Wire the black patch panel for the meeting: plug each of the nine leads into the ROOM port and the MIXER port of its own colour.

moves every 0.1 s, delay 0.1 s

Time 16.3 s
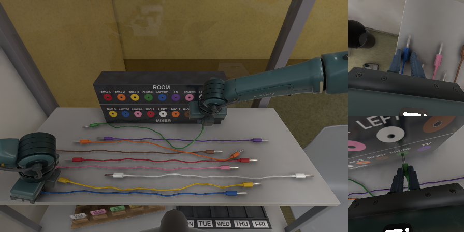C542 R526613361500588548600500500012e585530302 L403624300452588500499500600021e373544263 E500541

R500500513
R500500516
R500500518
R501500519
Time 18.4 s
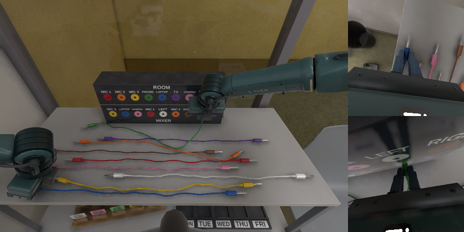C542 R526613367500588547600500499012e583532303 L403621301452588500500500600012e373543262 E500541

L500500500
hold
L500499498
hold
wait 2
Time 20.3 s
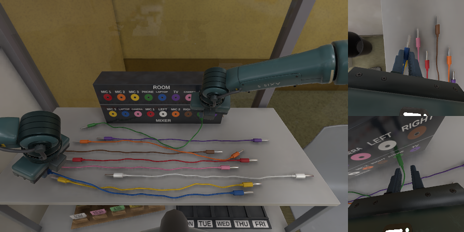C542 R529604359508588547598500482022e586525300 L412610310454588514528500596012e376539268 E500541

R515499482500518500500e500493498 L524492526500517499500e514490519
R517501483500518500500 L525492526500517499500
R517503483500518500500 L525493526500517500500
R517505483500518500500 L525493525500517500500
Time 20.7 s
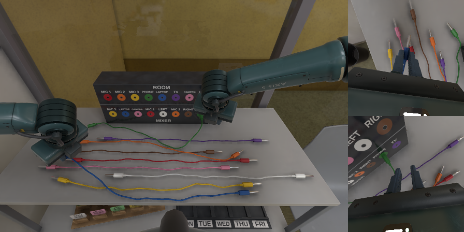C542 R535603351521588543590501456022e586523299 L422607321459588524551500586012e381536276 E500541

R517506483500518500500 L524493525500516500500
R517506483499518500500 L525492525501517499500
R517506483499518500500 L525492525501517499500
R516506483500518500500 L524494525500517500500
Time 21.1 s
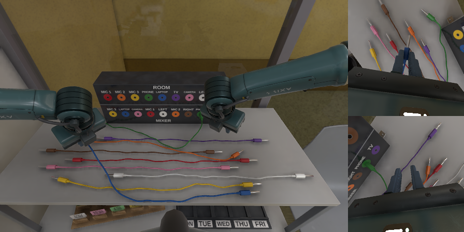C542 R542605344531588536575500434022e588523299 L433604332466588534571500571012e387534282 E500541

R516506483500518500500 L523497524500517500500
R516506483500518500500 L523502522500517500500
R516506483500518499500 L522507520500516500500
R515508484500519500500 L520510520500517500500
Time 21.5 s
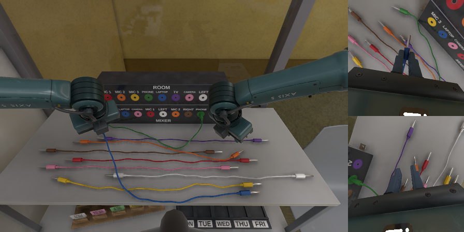C542 R549608336540588526554500416022e591525298 L443602342475588541586500551012e392533288 E500541

R513510486500518500500 L518512519500517499500
R510511488500518500500 L515512518501517499500
R508513491500518500500e497506503 L510511516501517500500e503503503
R506515492500518500500 L506510515500516500500
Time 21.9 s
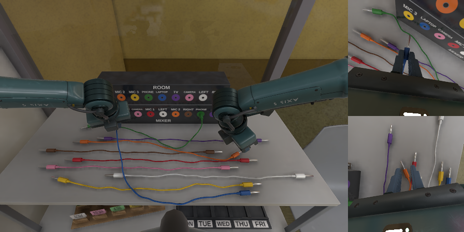C542 R555612330546588513526500404022e592528298 L451608352488588547597500525012e396536291 E500541

R505515493500517500500 L503509514500516500500
R504513494500515500500 L502509512500514500500
R503509496500511500500 L501506508500510500500
R501506497500507500500 L501503504500506499500
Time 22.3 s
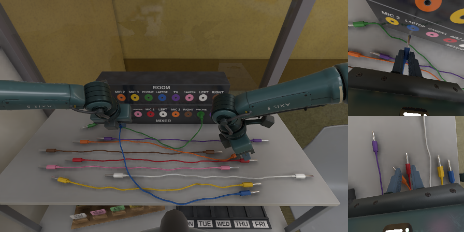C542 R557618327548588502505500400022e591531299 L453611357497588548600500505012e396537291 E500541

L500501502
hold
L500500500
hold
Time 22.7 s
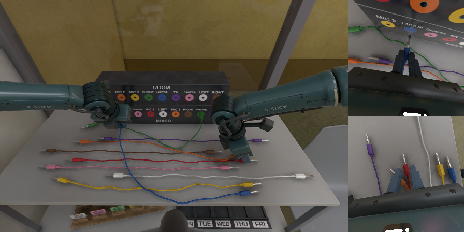C542 R558619326548588499499500400022e591533300 L453612358501588548600499500012e395538291 E500541

R504501501500500500496
R510504501
R512505500
R507503499
hold
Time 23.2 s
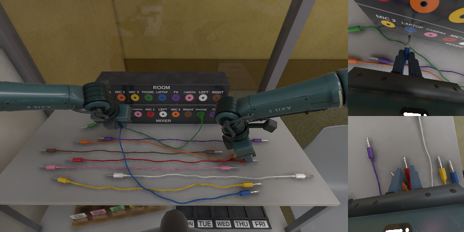C542 R561621327548588499498500400018e593533299 L453612358501588548600499500012e395538291 E500541

hold
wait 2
R500501500 L500500501
R500503500 L499500503
R500505500 L499499504
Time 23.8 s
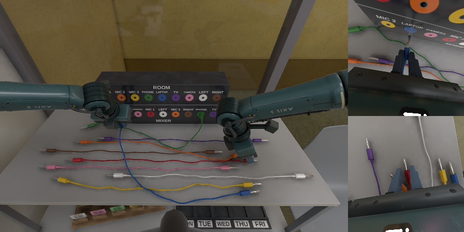C542 R561621326548588499498500400018e593533299 L453612358501588548600499500012e395538291 E500541

R500506501 L500499505
R500506501 L500499505
R500506500 L500500504
R500506500 L500500504
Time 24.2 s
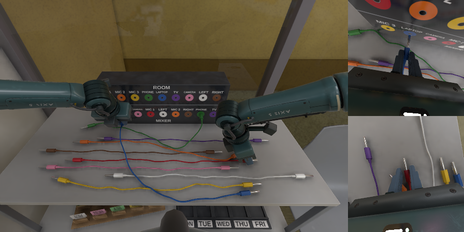C542 R561624327548588499498500400018e593535299 L452612360501588548600499500012e396538291 E500541

R500506500 L500500505
L500501505
L500501504
L500501503
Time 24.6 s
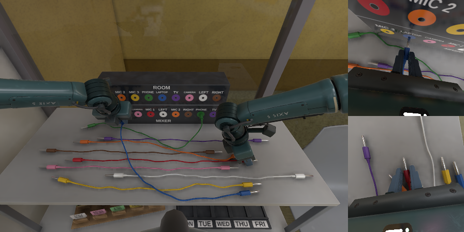C542 R561625327548588499498500400018e592536300 L453612362501588548600499500012e397538292 E500541

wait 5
L500501501
hold
hold
R498502500500500501503 L500501501
R496501500 L500501503
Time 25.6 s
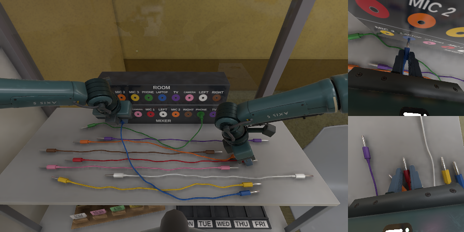C542 R561625327548588499498500400019e592536300 L452612363501588548600499500012e397538293 E500541

R493501500 L500501504
R490501499 L500501503
R491501500 L500501504
R494501500500500501478 L500501505
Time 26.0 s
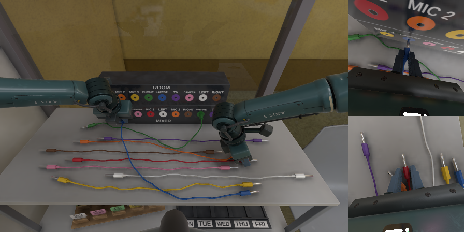C542 R559625327548588499499500400021e591536300 L452612364501588548600499500012e398538293 E500541

L500501506
L500501507
R500501502500500500500 L500501512
L500501516
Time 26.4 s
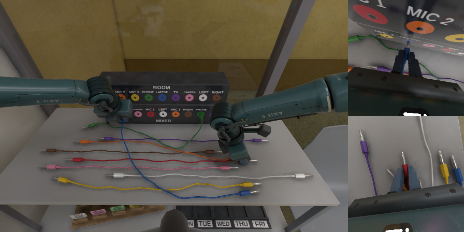C542 R558625326548588499499500400012e590536301 L453612365500588548600500500012e398539293 E500541

R500501501 L500500519
L500500523
L500500522
L500500518504500500500
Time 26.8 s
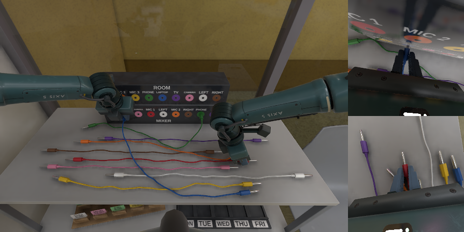C541 R558625327548588500499500400012e590536301 L453612369500589545600500500013e401539296 E500541

L500500513
hold
hold
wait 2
R500502502
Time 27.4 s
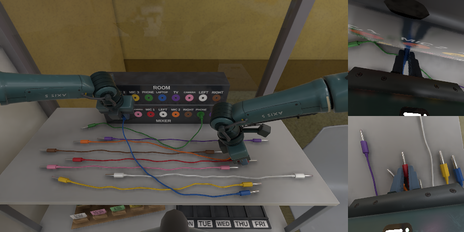C542 R558625327548588500499500400012e590536301 L452612369500589545600500500012e401539296 E500541

hold
R500502502
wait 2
R500496502 L501500506
R500490502 L501500501
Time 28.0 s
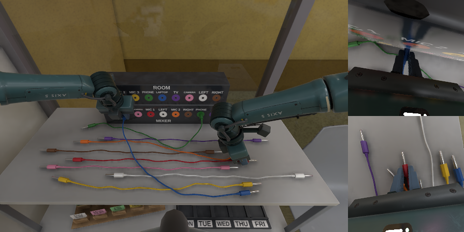C542 R558624327548588500499500400012e590536301 L452612369500589545600500500012e401539296 E500541

R500491501 L501500499
hold
hold
hold
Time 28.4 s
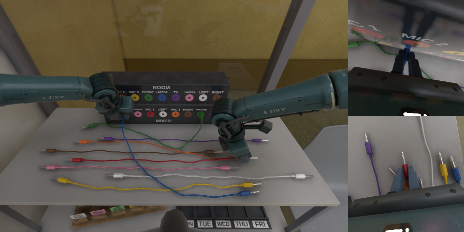C542 R558622327548588500499500400012e591534300 L452612368500588547600500500012e400539295 E500541

hold
R500499500
R500499499
R500499498
hold
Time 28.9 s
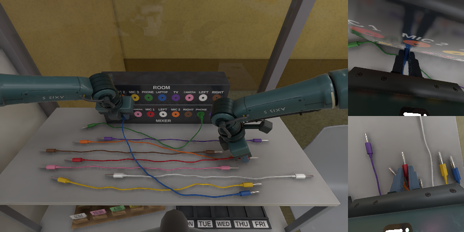C542 R558622327548588499499500400012e591534300 L452612368500588547600500500012e400539295 E500541

hold
hold
L500500500500500500500
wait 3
L500500500500500500510
hold
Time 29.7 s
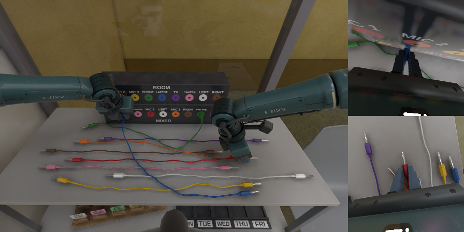C542 R558622326548588499499500400012e591534300 L452612368500588547600500500014e400539295 E500541

hold
hold
R498498501500499500500 L500498499
R493494502500496500500 L500493496501500500500
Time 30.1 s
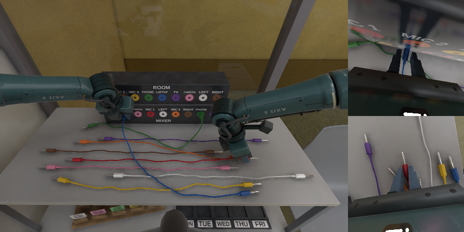C542 R558622326548588499499500400012e591534300 L452612368500588547600500500022e400539295 E500541

R487487505500492500500 L498487492501499500500
R479480507500488500500 L495483486500495500500
R472475509500484500500 L491482481500490500500
R468474511500482499500 L487484478500485500500
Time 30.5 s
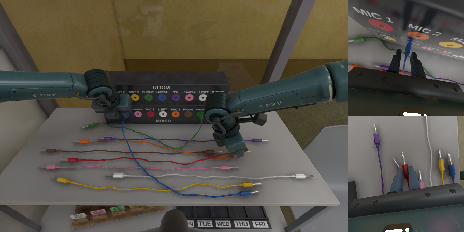C542 R551615329547588506513500401012e588531301 L451607364497588548600500505022e398537293 E500541

R466477512500482499500 L483489477500482500500
R463482512500482500500 L479495478500481500500
R461486512500482500500 L476500479500481500500
R460491513500482500500 L475503479500481500500
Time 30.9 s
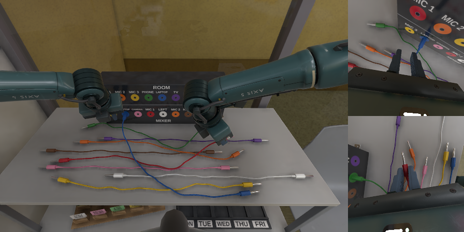C542 R536606334544588518539500408012e579527303 L443603354485588546595500531022e393534288 E500541

R459494514500482500500 L474505480499480500500
R458496513500482500500 L474505480499480501500
R457496513500481501500 L474505480500481501500
R457496513500481500500 L474505480500481500500
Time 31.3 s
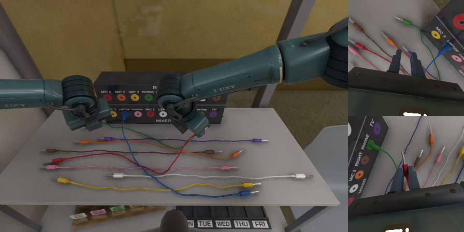C542 R516603340537588531565500424012e564526306 L431605344471588539580500560022e387535283 E500541

R458496513500482500500 L474505479500480500500
R458497513500482500500 L475505479500480500500e490500489
R459499512500482501500 L475505479500481500500
R460503511500482501500 L475505480499481500500
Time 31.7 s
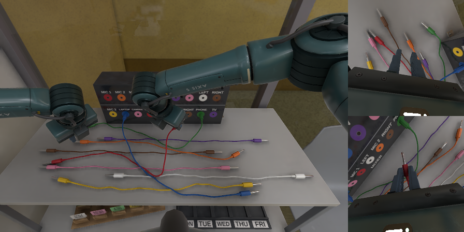C542 R498602345527588539583499444012e552528306 L420607335462588529560499580022e383536278 E500541

R462507511500482500500 L475506479499481500500
R464511511501481500500 L476506480500481500500
R468512511501481500500 L478508481500480500500
R475513512500482500500 L481512484500480501500
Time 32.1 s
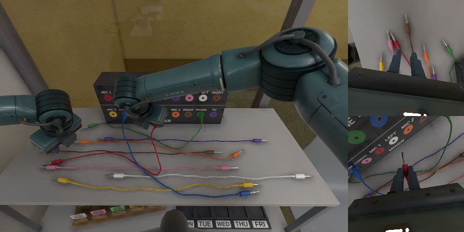C542 R484606349517588545594500465012e545532306 L411609328456588518538500593022e380538274 E500541

R482513514500482500500 L485515487499481501500
R490513516500482501500 L488518488499481500500
R496511515500484500500 L491517490500483500500
R499508512500489500500 L494513493500487500500
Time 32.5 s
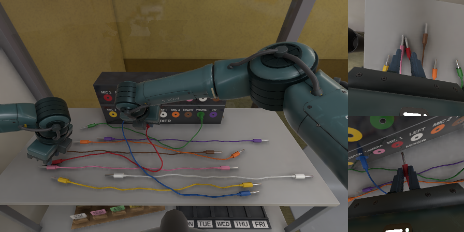C542 R477611355504588548600500491012e542537306 L405616322452588504510500600022e379541273 E500541

R500505507500493500500 L496508496500492500500
L498504498500496500500
R500500501500499500500
hold
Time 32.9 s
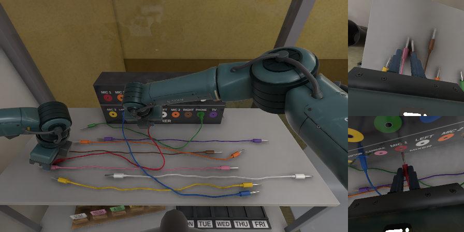C542 R477613358500588548600500500012e544539306 L403619320452588499499500600022e379543273 E500541

hold
R500500499
hold
L500499500
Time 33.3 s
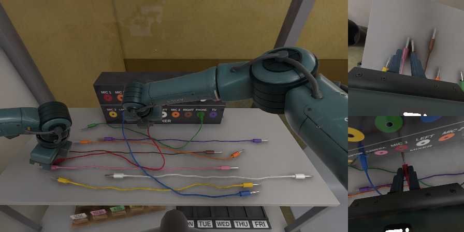C542 R477613358500588548600500500012e543539306 L403619320452588499499500600022e379543273 E500541

hold
hold
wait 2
R500500501 L500503499
R499501502 L499505498
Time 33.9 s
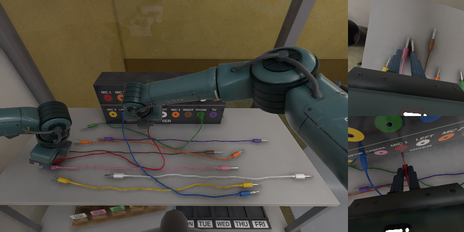C542 R477613358500588548600500500012e544539306 L403619320452588500499500600022e379543273 E500541

R499501502499500500500 L499506498
R499501502 L499505499
R500500503 L500505500
R500500503 L500506500
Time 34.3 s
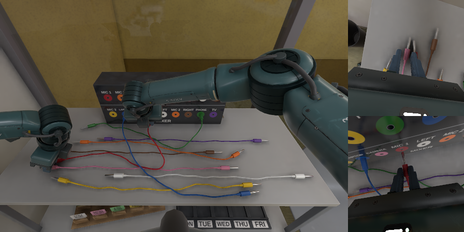C542 R477613359500588547600500500012e543539306 L403621320452588499499500600022e379544273 E500541

R500500504 L500505498
R500500504 L500502496
R500500504 L500502495e499498498
R500500503 L500503497e500498500
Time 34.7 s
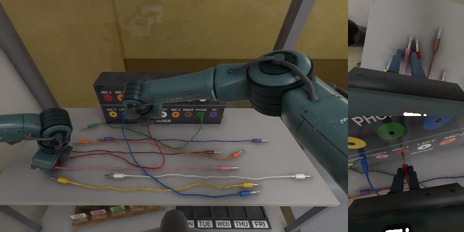C542 R477613360500588547600500500012e543540306 L403623319452588500499500600022e379544273 E500541

R500500503 L500505499e500501501
R500500503 L500506500e501502501
Le501500501
L500503500
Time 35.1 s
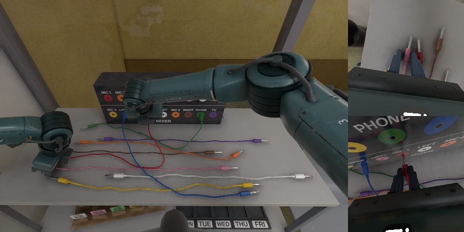C542 R477613362500588547600500500012e542540306 L403624318452588500499500600022e379544273 E500541

hold
hold
R500500505 L500502500500500499478
R500500510 L500501500
R499500514
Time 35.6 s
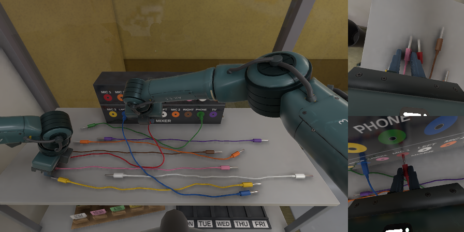C542 R477613362500588547600500500012e542540306 L403624318452588500499500600022e379544273 E500541

R500500517
R500500518
R500500521
R500500521503500501500 L500501502
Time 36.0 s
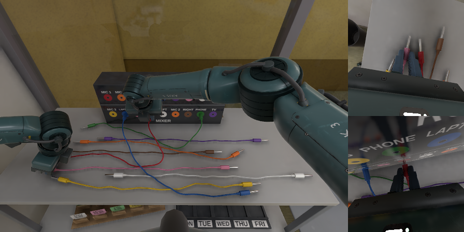C541 R477613366501589545600499499012e539543306 L403624318452588500499500600012e379544274 E500541

R500500514 L500500502
R500500505 L500494502
R500500499 L499489501
R500500498 L500491501
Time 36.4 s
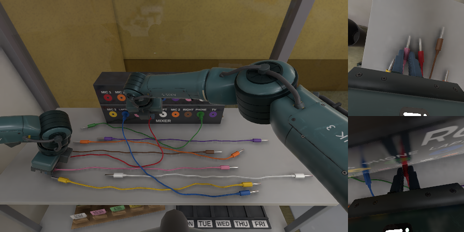C542 R477613368501589546600499499012e539543306 L403623318452588500499500600012e378543273 E500541

hold
L500499499
hold
R499499498501500500510
